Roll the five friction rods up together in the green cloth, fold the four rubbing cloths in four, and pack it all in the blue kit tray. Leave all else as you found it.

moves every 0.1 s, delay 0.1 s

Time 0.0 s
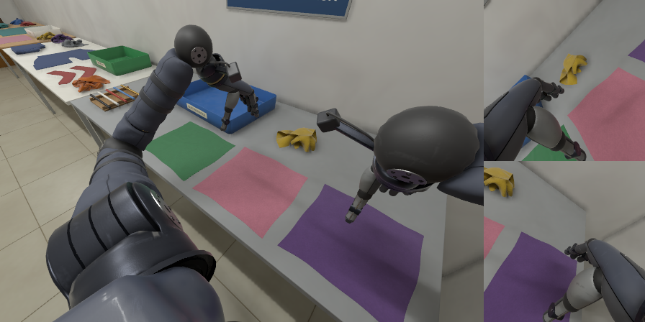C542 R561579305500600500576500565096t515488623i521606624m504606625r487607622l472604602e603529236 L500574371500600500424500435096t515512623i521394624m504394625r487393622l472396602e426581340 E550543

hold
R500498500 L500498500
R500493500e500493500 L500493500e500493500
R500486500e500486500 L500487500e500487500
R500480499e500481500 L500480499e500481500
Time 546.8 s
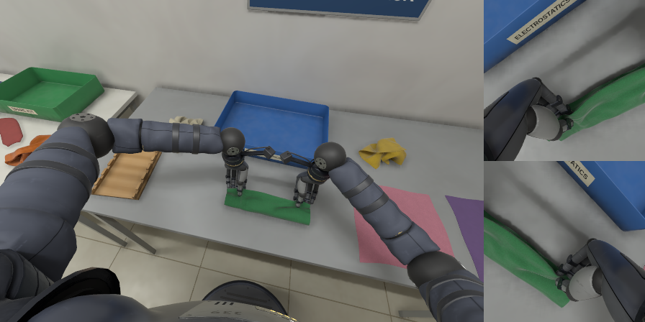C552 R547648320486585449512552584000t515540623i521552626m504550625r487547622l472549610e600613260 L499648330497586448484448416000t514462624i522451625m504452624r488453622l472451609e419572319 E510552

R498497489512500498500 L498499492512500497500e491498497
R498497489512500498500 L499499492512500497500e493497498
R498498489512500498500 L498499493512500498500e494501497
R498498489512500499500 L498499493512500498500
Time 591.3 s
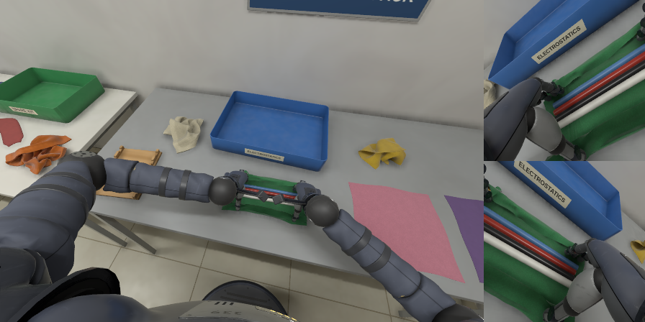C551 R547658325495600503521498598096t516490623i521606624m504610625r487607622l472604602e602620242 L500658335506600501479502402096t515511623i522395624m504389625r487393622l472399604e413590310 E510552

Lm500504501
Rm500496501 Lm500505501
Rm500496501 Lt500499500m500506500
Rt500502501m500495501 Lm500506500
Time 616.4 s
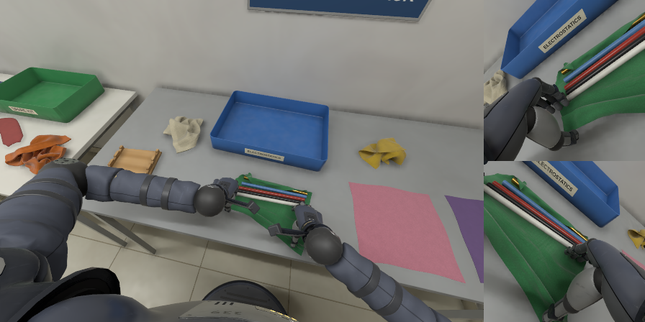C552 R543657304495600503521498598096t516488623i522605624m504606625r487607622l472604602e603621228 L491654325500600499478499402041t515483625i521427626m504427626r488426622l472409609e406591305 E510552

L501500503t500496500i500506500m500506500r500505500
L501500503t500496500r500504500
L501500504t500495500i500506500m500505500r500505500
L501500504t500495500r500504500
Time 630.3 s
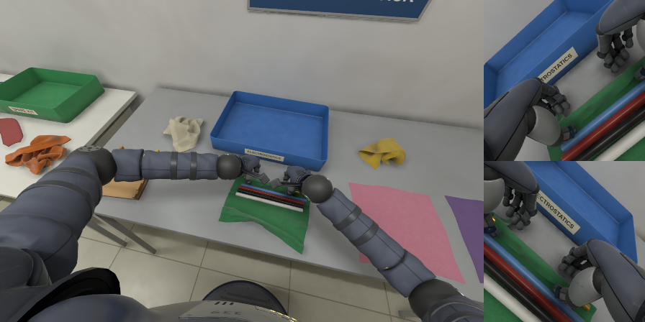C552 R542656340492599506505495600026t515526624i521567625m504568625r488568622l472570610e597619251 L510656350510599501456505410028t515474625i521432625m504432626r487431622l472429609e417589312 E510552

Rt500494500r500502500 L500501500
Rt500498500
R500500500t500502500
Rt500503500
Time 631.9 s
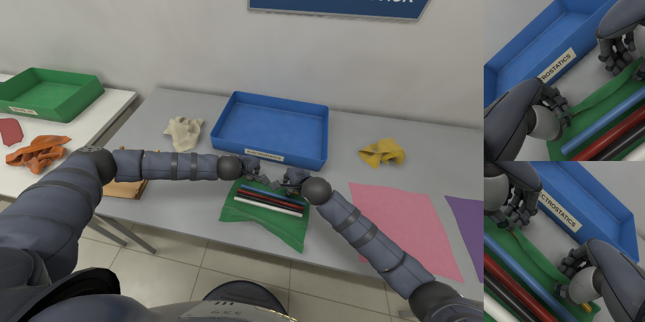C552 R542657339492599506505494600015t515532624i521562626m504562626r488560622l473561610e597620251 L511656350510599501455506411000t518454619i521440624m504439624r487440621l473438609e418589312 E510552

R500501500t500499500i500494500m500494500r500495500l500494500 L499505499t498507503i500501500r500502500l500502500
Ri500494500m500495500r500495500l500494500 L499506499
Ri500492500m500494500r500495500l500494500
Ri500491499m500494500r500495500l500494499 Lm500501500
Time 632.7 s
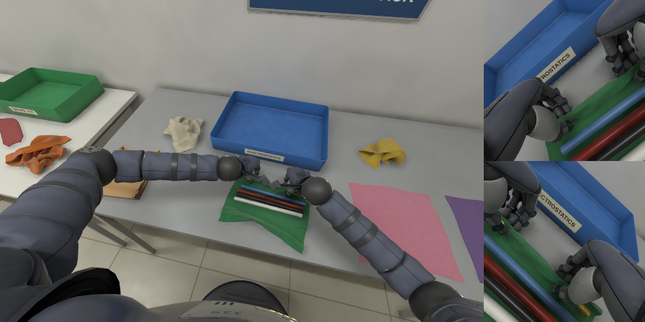C552 R542657339492599506506494600009t516526625i522553626m504549625r487548622l472549609e597620251 L511657349510599501455506411009t516463623i521439625m504439625r487442622l472440609e418589312 E510552

Rt502535488i498480492m501494496 Lt500494498r500502500
Rt502535487m501494497 Lt500496499i500503499l500502500
Ri499480492m501493497 L499504500
Rt502534486m500492496
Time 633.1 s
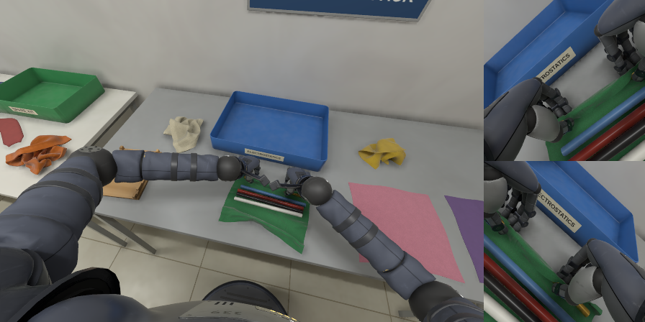C551 R542657339492599506506494600007t517529625i519553626m505549625r488547622l472549609e597620251 L511657349510599501455506411009t516463623i521440625m504440625r487442622l472442609e418589312 E510552

Rt500529490i501482493m500493497 Li500504499
Rt498523493i499485494m500495498 Lt500493498
Rt498517496i501488496m500496499 Lt500492498i500505499m500502500r500502500
Rt498513497i503490497m499497499 Lt500494498i499504499
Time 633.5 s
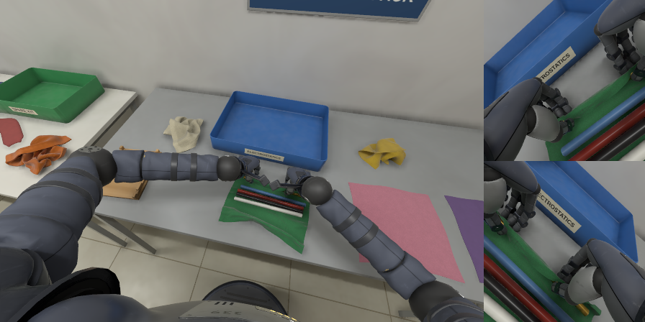C552 R542657339492599506506494600007t518529625i519553626m505550626r488547622l472549609e597620251 L511657349510599501455506411009t516463624i521440625m504440625r487442622l472443609e418589312 E510552

Lt500495499
Rt497515496i500488496m500496498 Li500504499r501502499
Rt497516496
R499503499t498518495i499487495m501496498 L499503499r500503499l500501500
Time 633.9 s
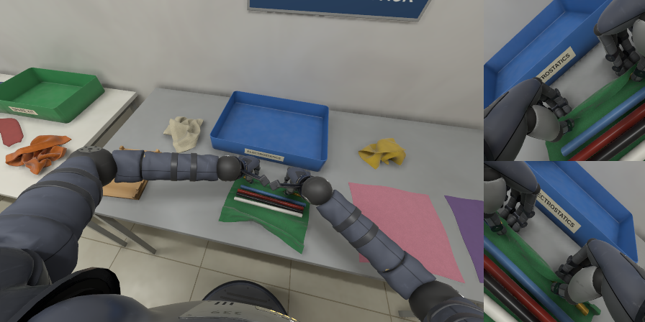C552 R542657339492599506506494600007t519529626i522553627m504549626r488547622l472549609e597620251 L511656349510599501455506411009t516464624i521440625m504440625r488443622l472443609e417589312 E510552

R499500498t498519495m501495498 L499501498500499500500
R499498497500499500500t498520494i498486495 L499499498t500494498
R499496497501500500500t497516496i498488496m500496498 L499497498501499499500t500493498i500504499m500502499
R499497497501500500500t498510497i499491497m500498499 L499496497t500493498
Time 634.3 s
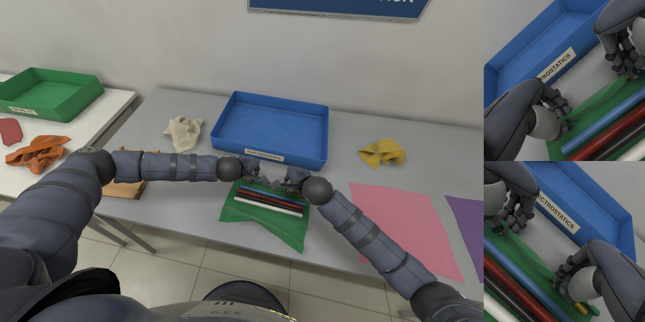C552 R541655338492599507505494600000t517536624i521549625m504547625r488547622l472549609e598619250 L510655348511599502456507410003t516460623i521443625m504441625r487445622l472444609e417589312 E510552

R500497498 L499495497501500499500t499500502i500502501m500504501r500505500l500505500
R500496497501500500500 L499494498i500502501
R499495496502500500500t500508498 L499494497501500500500t499500501i500503500m500505500r501505500l500505500
R499494496t500509497i499494497m500498499 L499494497501500500500t500495500i500505500m500506499r501504500l500504500
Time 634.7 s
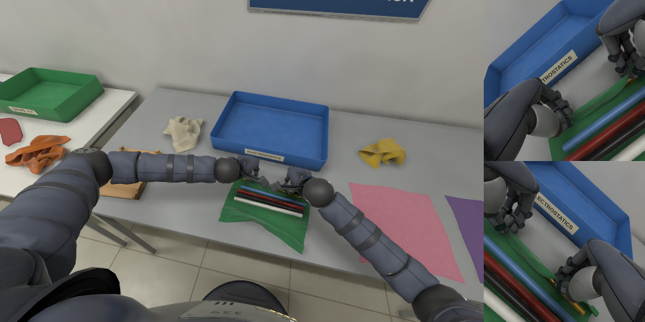C552 R541653337492599509505492600000t516536624i522548625m504546625r488547622l472549609e598620249 L510653347511599504456508410000t515460625i521446625m504445626r487450622l472448609e415589311 E510552

R500494497502500500500t500511497i499493497 L499495496501500499500t500494500i500505500m500506500
R500495498t500511496i498492497 L499496497501500499500i500506499m500506499
Rt500512496m500498499 Lt500493498m501503499
Lt501480493i498512496m501507497
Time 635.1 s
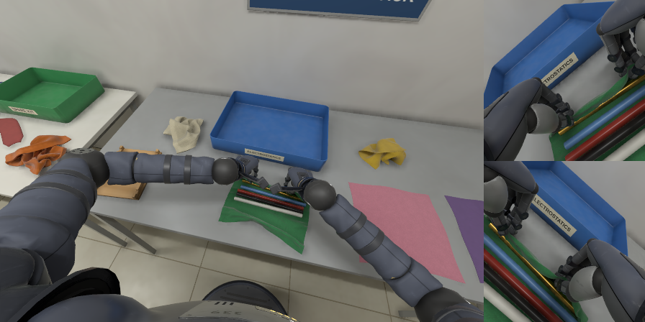C552 R541651336492599511505490599000t515538624i521549625m504546624r488547622l472549609e599620248 L510651346512599505457510410000t516460626i522447626m503449626r488453622l472451609e414589311 E510552

R500500500i499491496 Lt502469488i497518493m501510496
Lt503465484i497520491m501511494
Lm501510495
Lt502467485m502511495
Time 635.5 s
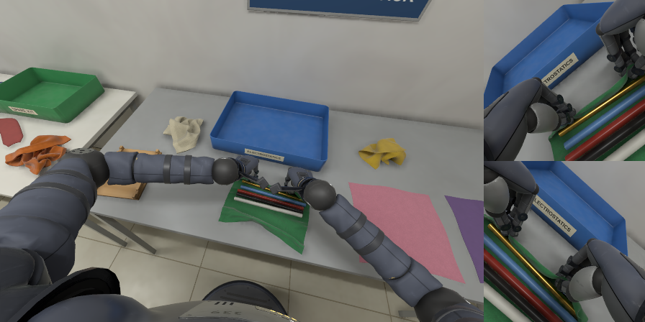C552 R541651336491599511505490599000t515538624i520549625m504545624r488547622l472549609e599620248 L510651346512599505457510410000t516456625i525448626m503450626r488453622l472451609e414589311 E510552

Rt501512496i500490496 Li494519491
Rt501514495i500489496m500498499 Li494520491
Rt501511496i499490496
hold
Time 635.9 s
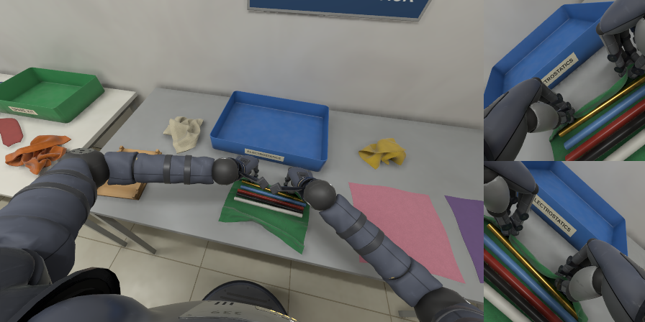C552 R541651336492599511505490599000t516538624i522549625m504545624r488547622l472549609e599620248 L510651346512599505457510410000t518456625i525445627m508449627r488453622l472451609e414589310 E510552

hold
hold
Rm501498499 Li495523490m497512493
hold
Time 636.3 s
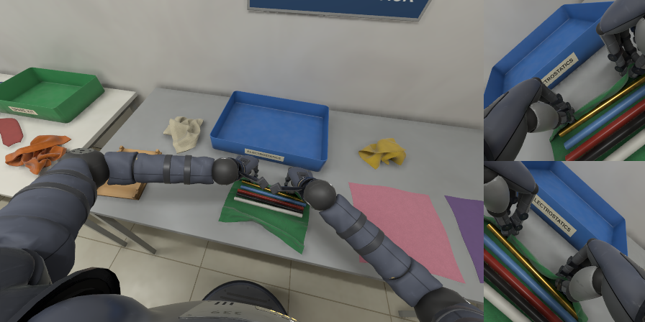C552 R541651336492599511505490599000t515538624i520549625m504546624r488547622l472549609e599620248 L510651346512599505457510410000t518456626i523445627m507449628r488453622l472451609e414589310 E510552

hold
hold
Li497524490
hold
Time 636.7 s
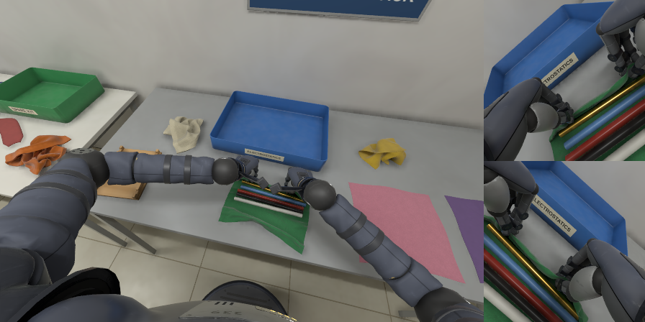C552 R541651336492599511505490599000t515538624i520549625m504546625r488547622l472549609e599620248 L510651346512599505457510410000t517456625i522445627m504450627r488453622l472451609e414589311 E510552

R500500499 L500500499501500500500
R499499497502501500500t502514495i500489495m500497498 L499498497502501500500
R499497494503502499500t502517494i499488495m500496498 L498497495503502499500
R498496492505503499500t501515494i499489495 L496496493504502498500e491499496
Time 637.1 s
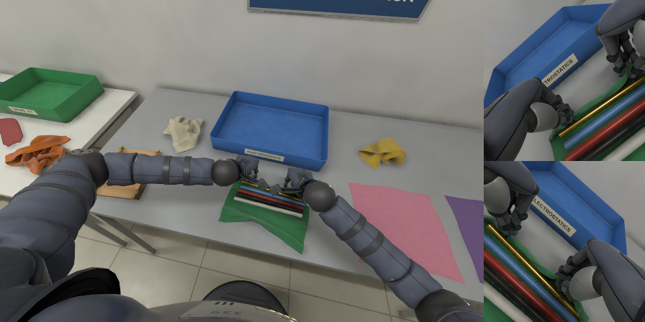C552 R541651335492599513507488599000t515539624i521549625m504546624r488547622l472549609e598620247 L509651345513599507455512411000t517455625i522447626m504450627r488453622l472451609e413589310 E510552

R496495490506503499500t501511496i499490496m500498499 L496496492505503497500e489500495
R496496489506504499500t502512496m501497499e499504489 L496496491506503497500e489502493
R496497489506504499500t501510497 L496496490506503497500
R497497489507503499500 L496497490506502497500
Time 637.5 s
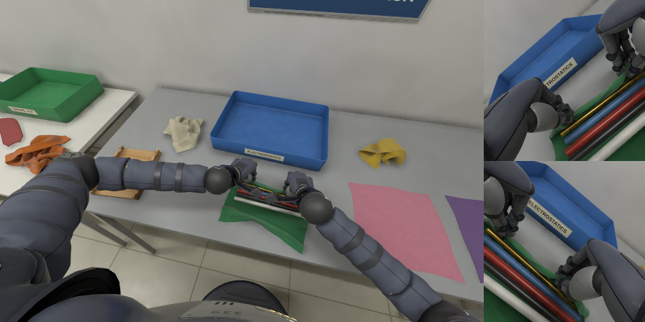C552 R539649331494597522512478597000t516539624i522550625m504546625r488547622l472549609e598622242 L508649341518597515452522415000t517455625i522447626m504450627r488453622l472451609e409590307 E510552

R496499488507502499500 L496499489506502496500
R496500488508501499500 L496499489507501496500
R496499488508500499500 L495500489507500496500
R496499488508500499500 L496500489507500496500
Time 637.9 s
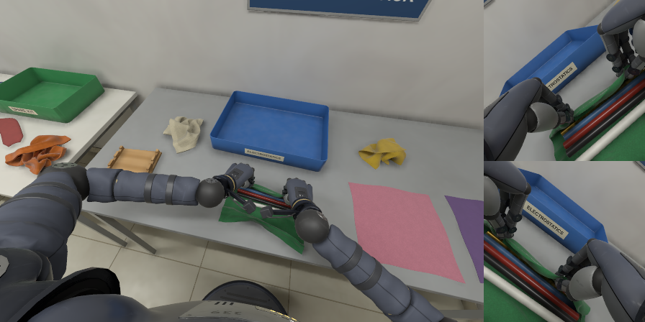C552 R538648326496594534513467594000t516539624i522549625m505546625r488547622l472549609e597624234 L506648337523594524453533418000t517455625i522447626m504450627r488453622l472451609e404594301 E510552

R496500488507500499500 L496500489507500496500
R496501488507500499500 L496500489506500496500
R496501488508500499500 L496501489506500496500
R497502488508500498500 L496502489507500496500
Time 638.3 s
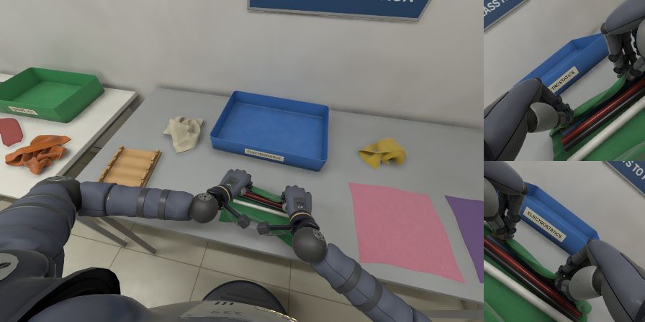C552 R536648322498590544513457589000t516539624i522549625m505546625r488547622l472549609e596625226 L505648333529590533455543422000t517455625i522447626m504450627r488453622l472451609e401598295 E510552

R497502489508500498500 L495503489507500496500e494507488
R496504489508500499500 L496504490507500496500
R496505489508500499500 L496505490507500496500
R497505489508500499500 L496505490507500496500
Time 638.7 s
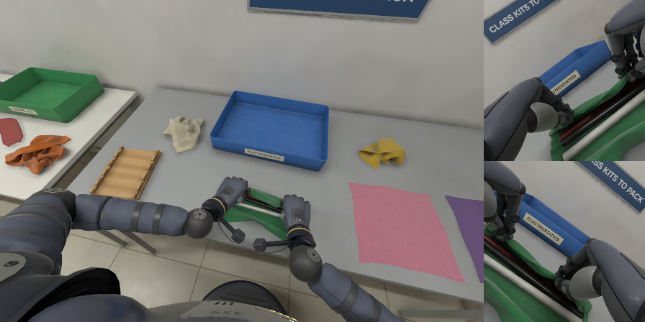C552 R534649317499584555512446583000t516539624i522549625m505546625r488547622l472549609e595625219 L503649328534584542458554427000t517455625i522447626m504450627r488453622l472451609e398601290 E510552

R497505489507500499500 L496505490506500496500
R497506490506500499500 L496506491505500497500
R496507491506500499500 L496507491505500497500
R497507491505500499500 L497507491505500497500
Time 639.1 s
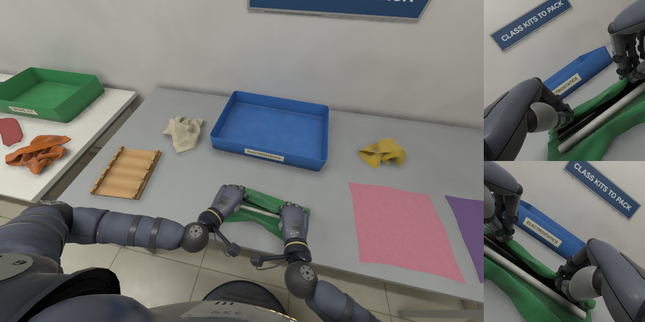C552 R533652313501578563511438577000t516539624i522549625m505546625r488547622l472549609e594625213 L502652325538578549461562432000t517455625i522448626m504450627r488453622l472451609e397604284 E510552

R497506491505500500500 L497507492505500498500
R498506492504500500500 L498505493503500498500
R498504495 L499504495502500499500
Rt501513495i498489496
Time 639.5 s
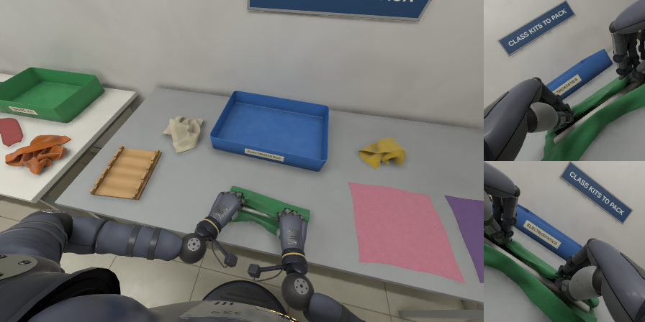C552 R532653310501574567511433573000t516539624i522549625m505546625r488547622l472549609e593625211 L501654322540574553462567436000t517455625i522448626m504450627r488453622l472451609e397606282 E510552

R500503500500499500500t501516493i498487494m500496497
Rt502519492i498486494m500495497
Rt502521491i499485493
Rt503524489i497484492m501494496
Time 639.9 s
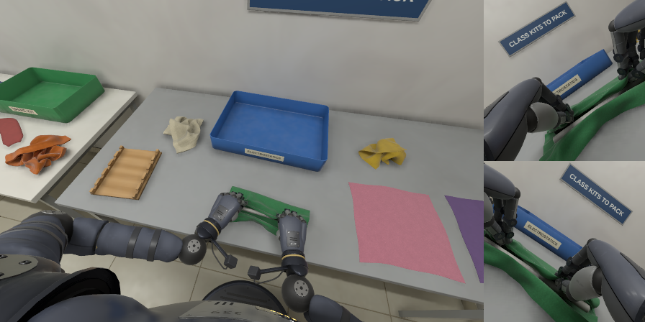C552 R532654310500574568510433573000t515540623i523548625m504546625r488547622l472549609e593625210 L501654322540574554462567436000t517455625i522448626m504450627r488453622l472451609e397606281 E510552

Rt503524489m501493496
Ri498482492
hold
hold
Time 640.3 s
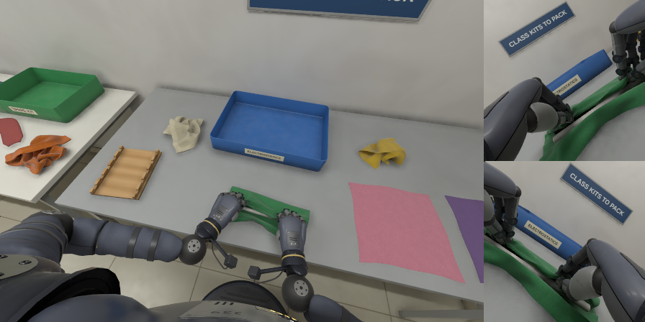C552 R532654310500574568510433573000t515541623i521550625m505547626r488547622l472549609e593625211 L501654322540574554462567436000t517455625i522448626m504450627r488453622l472451609e397606281 E510552

hold
hold
hold
hold
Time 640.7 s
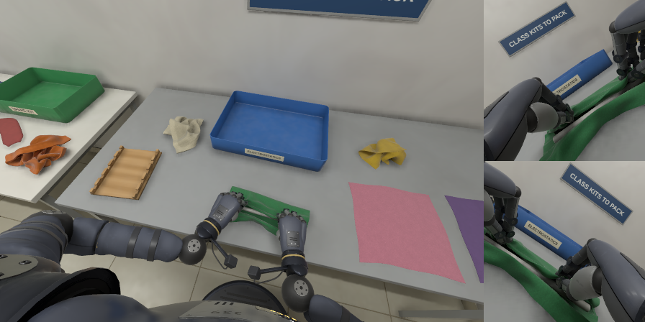C552 R532654310500574567510433573000t515541623i521550625m505547626r488547622l472549609e593625211 L501654322540574554462567436000t517455625i522448626m504450627r488453622l472451609e397606281 E510552

hold
hold
hold
hold
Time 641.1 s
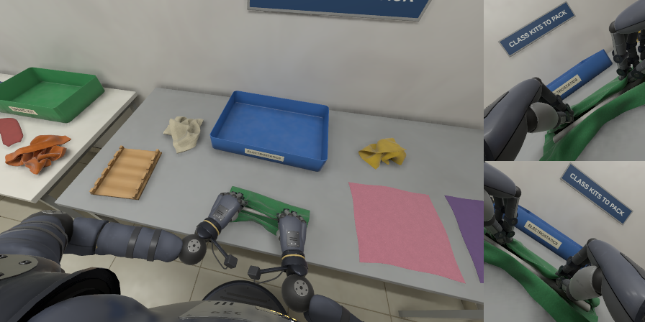C552 R532654310500574567510433573000t515541623i521550625m505547626r488547622l472549609e593625211 L501654322540574554462567436000t517455625i522448626m504450627r488453622l472451609e397606281 E510552

hold
hold
hold
hold
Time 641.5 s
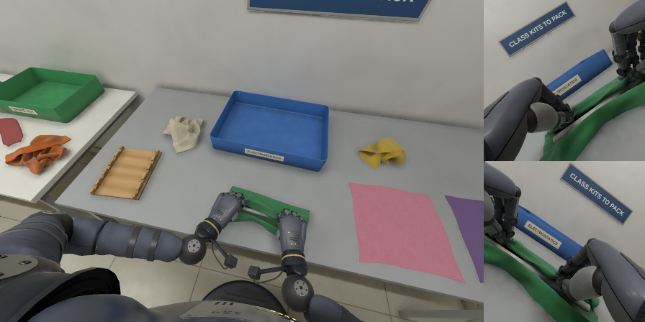C552 R532654310500574567510433573000t515541623i521550625m505547626r488547622l472549609e593625211 L501654322540574554462567436000t517455625i522448626m504450627r488453622l472451609e397606281 E510552

hold
hold
hold
hold
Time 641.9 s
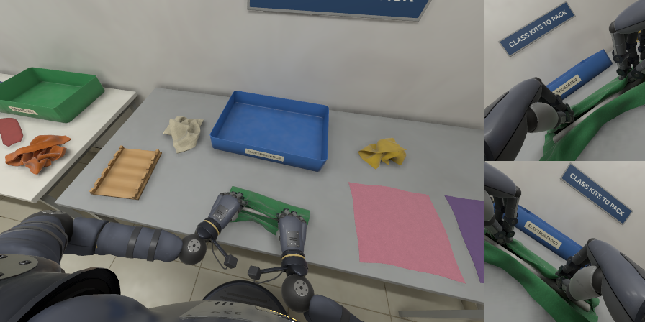C552 R532654310500574567510433573000t515541623i521550625m505547626r488547622l472549609e593625211 L501654322540574554462567436000t517455625i522448626m504450627r488453622l472451609e397606281 E510552

hold
R500500499 L499499499
R500500498499501500500 L498498498499500500500
R499500496498501500500t503520491i498484493m499493496 L498498496
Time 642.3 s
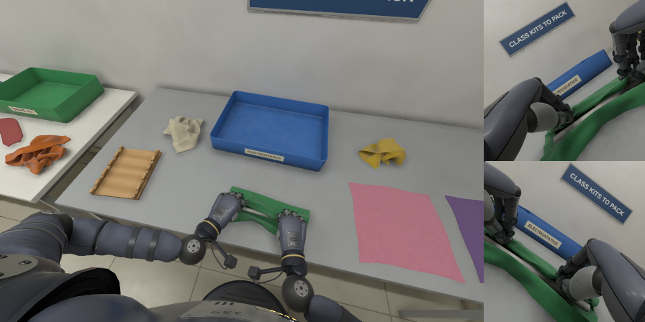C552 R532654310501574567511433574000t515541623i521550625m505547626r488547622l472549609e593625210 L501654321540574553462567436000t517455625i522448626m504450627r488453622l472451609e396606281 E510552

R499499495497500500500t502512495i498488495m499495497 L497498495498500500500
R499499495497500500500t501509497i499490496m500496498 L497499494497500501500
R499499495497500500500 L498500494497500501500
R499500495497500500500t502512496i500488495m501496498e501499501 L498501495497500502500
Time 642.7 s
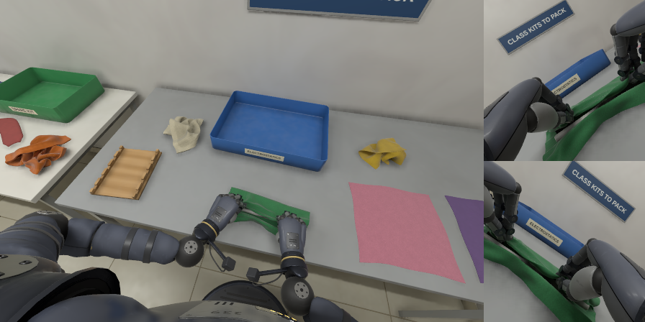C552 R531654307501577564511437577000t515541623i522550626m504547626r488547622l472549609e593625209 L500653319540577550462564433000t517455625i522448626m504450627r488453622l472451609e395605281 E510552

R498501495496500500500t501509497i499490496 L498502495497500502500
R498503496495500501500 L498502496496500503500
R499504497494500501500i497490496 L499503496495500503500
R500504498495500501500t500506498i497492497m500497498 L500503498496500502500
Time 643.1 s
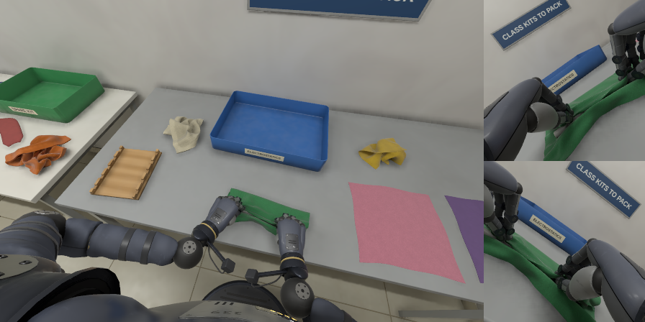C552 R530654306500581558511442581000t516541623i523550626m505547626r488547622l472549609e593625209 L499654317537581546459558430000t517455625i522448626m504450627r488453622l472451609e395605281 E510552

R500505499t500504499 L500503500
R501505501498500500500t501505498 L500503501499500501500t502471487i497519492
Rt501507498i499491497 Lt502468485i497521491
Rt501508497i499491496m500496498
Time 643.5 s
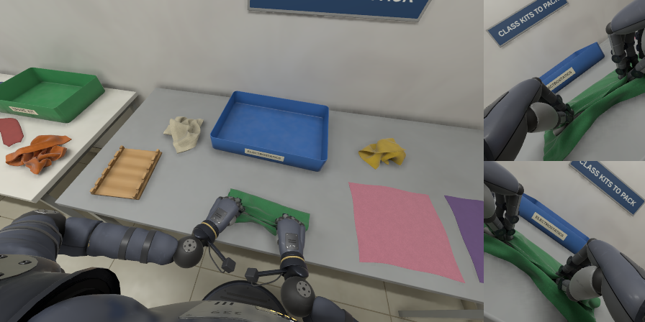C551 R530655305500583556511444582000t515540623i521550625m504547625r488547622l472549609e593625210 L499655317536582544459557429000t517455625i523448626m504449627r488453622l472451609e395604281 E510552

Rt501509497i499490496
Rt502510496m500495498
Rt502511496i498489495
Rt502512495i498488495
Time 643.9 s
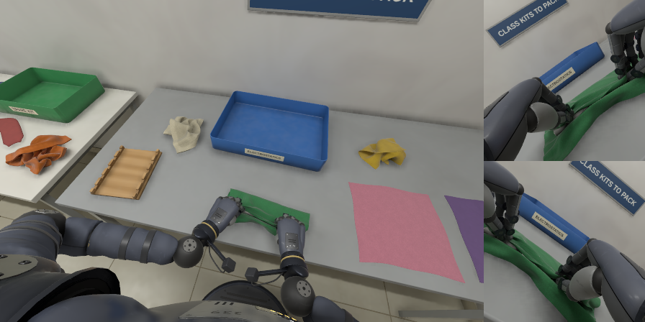C551 R530655305500583556511444582000t515540623i521550625m504547625r488547622l472549609e593625210 L499655317536582544459557429000t517455625i522448626m504449627r488453622l472451609e395604281 E510552

Rt502513495m501495498
Rt502514495i499487495m501494498
Rt502516494i498487494
Rt502517493i498486494m501494497
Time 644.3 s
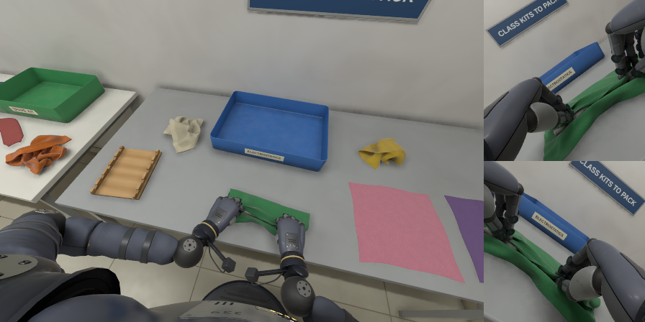C551 R530654305500583556511444582000t515540623i522549625m504547625r488547622l472549609e593625210 L499655317536582544459557429000t517455625i522448626m504449627r488453622l472451609e395604282 E510552

R501505501t502518493i498486494
Rt502519492i497486494 L500502501499500500500
Rt501520491 L500502501
Rt502521491i494486494m500493497
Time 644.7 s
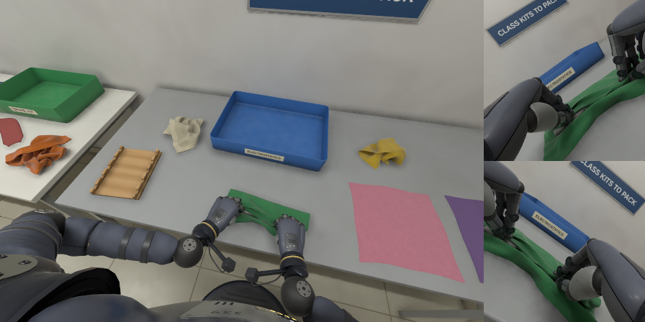C552 R530655305500583556511444582000t515540623i523548625m505546625r488548622l472549609e593625210 L499655316536582544459556428000t517455625i522448626m504449627r488453622l472451609e395604281 E510552

Rt503522490i496485493m500493496
Rt503523489i496484492r500499500
Rt503524489i497483492
hold
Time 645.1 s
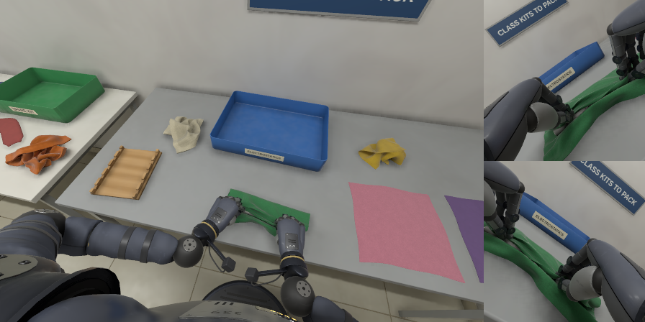C552 R530655305500583556511444582000t515541623i523549625m505546625r487548622l472549609e593625210 L499655317536582544459556428000t517455625i522448626m504449627r488453622l472451609e395604281 E510552

hold
hold
hold
hold
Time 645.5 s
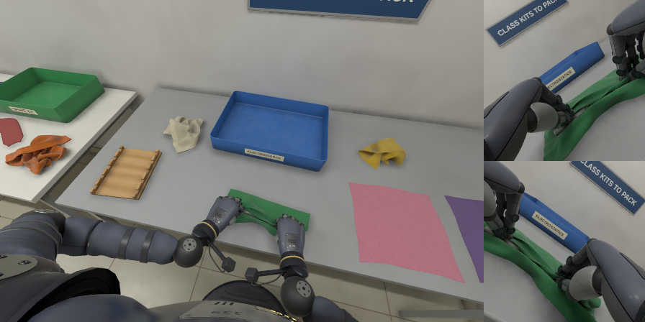C552 R530655305500583556511444582000t515541623i523549625m505546625r487548622l472549609e593625210 L499655317536582544459556428000t517455625i522448626m504449627r488453622l472451609e395604281 E510552

hold
hold
hold
hold
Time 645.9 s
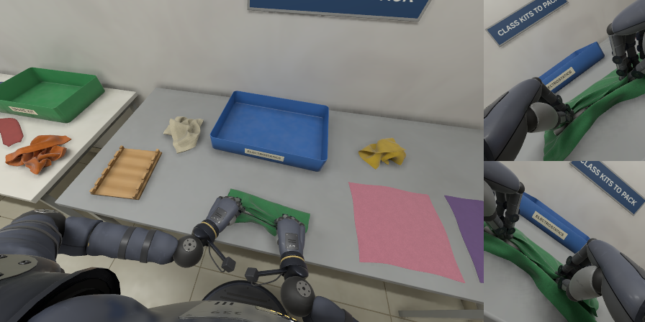C552 R530655305500583556511444582000t515541623i523549625m505546625r487548622l472549609e593625210 L499655317536582544459556428000t517455625i522448626m504449627r488453622l472451609e395604281 E510552

Rm500492496
hold
Rt503524489
hold
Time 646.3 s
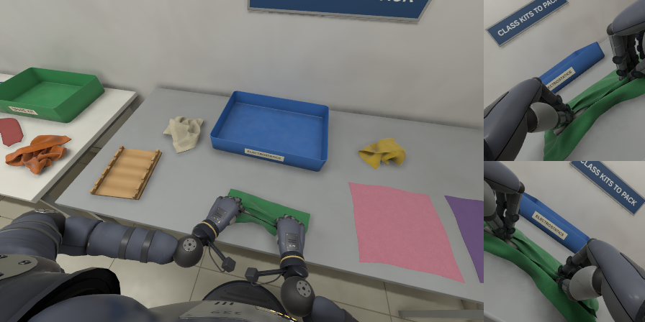C552 R530655305500583556511444582000t515541623i523549625m503545625r487548622l472549609e593625210 L499655317536582544459556428000t517455625i522448626m504449627r488453622l472451609e395604281 E510552

hold
R501502501 L500501501
R501500500 L500499500
R501498500500501501500 L500497500e500497504
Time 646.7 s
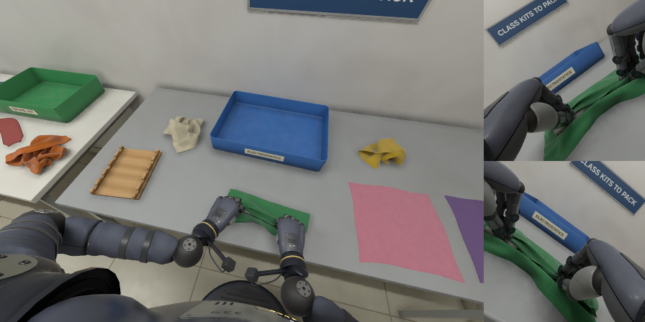C552 R530655305500583556511445582000t515541623i523549625m503545625r487547622l472549609e593625209 L499654316536582544459556428000t517455625i522448626m504449627r488453622l472451609e394604281 E510552

R501496499 L500495500499500501500
R499496497500500501500t502517493i497486494m502495497 L499496498
R498498494499500501500t501509497i497491496m502497498 L499499495499500501500
R498500493498500500500i499490496 L498500494498500501500
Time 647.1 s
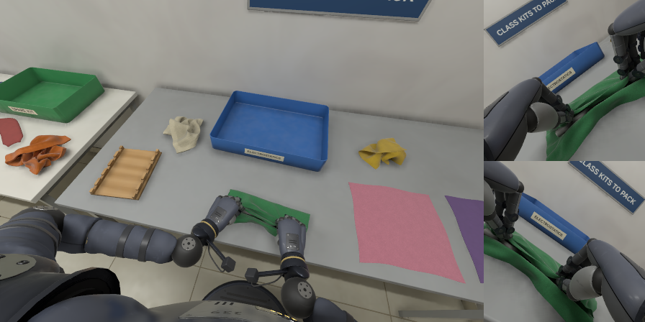C552 R530654304499583555513445583000t514541623i519550625m504546625r487547622l472549609e593625208 L499653315535583543458555428000t517455625i522448626m504449627r488453622l472451609e394603282 E510552

R498500494498500500500 L498500494
R498501495497500501500 L498501495498500501500
R498502496496500501500 L499502496497500502500
R499504497496500501500m500496498 L500504497496500502500
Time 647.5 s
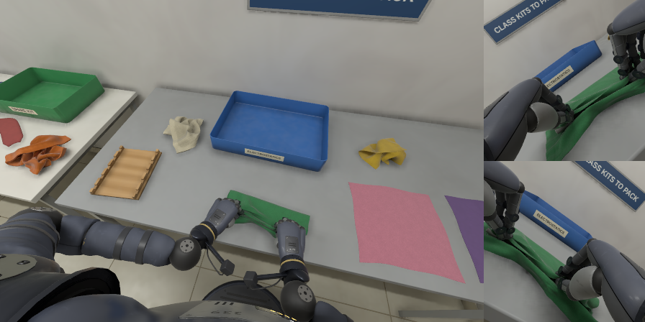C552 R529654301499586551513449585000t515540624i522549625m504547626r487547622l472549609e592625207 L498654313533586540457551426000t517455625i522448626m504449627r488453622l472451609e393603282 E510552

R499505498496500501500 L500505498496500502500
R500504499497500500500 L500504500497500502500
R500503500498500500500 L500503501498500501500
hold
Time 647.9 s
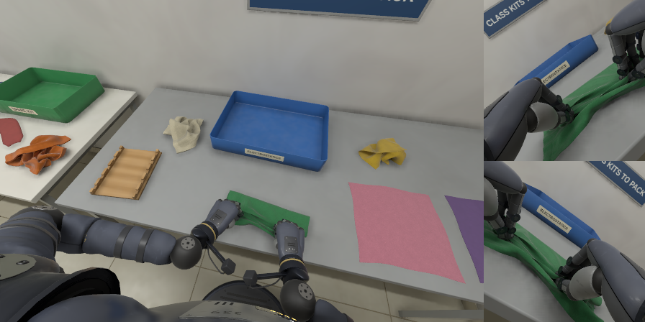C552 R529656301498588548513453587000t515540624i522549625m504547626r487547622l472549609e592625208 L498655312531588535456547423000t517455625i522448626m504449627r488453622l472451609e394603283 E510552

hold
hold
R501500501499499500500 L500500501500500501500
R501500503498499500500 L501501502499500501500
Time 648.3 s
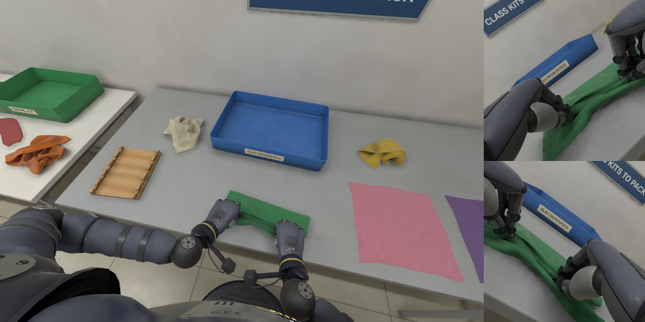C552 R529656301498588547513454588000t515540624i522549625m504547626r487547622l472549609e592625208 L498656313531588535455546423000t517455625i522448626m504449627r488453622l472451609e394603283 E510552

R502500504498500500500 L502501504499500501500
R502500505498500500500 L502501505499500501500
R502500506 L502500505499500501500
R502500506498500500500 L502500505499499501500
